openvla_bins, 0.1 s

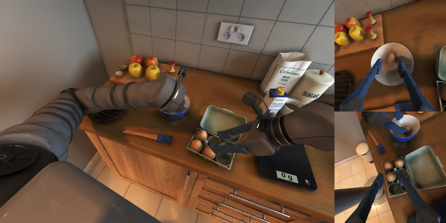R 162 94 478, -47 30 83, 60 -59 55, 41. L 19 -39 632, 9 2 100, 79 61 -8, 50. Camera 1426, 0 -68 -73

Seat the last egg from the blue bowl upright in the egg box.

128 128 128 128 128 128 85 129 129 140 126 129 128 102
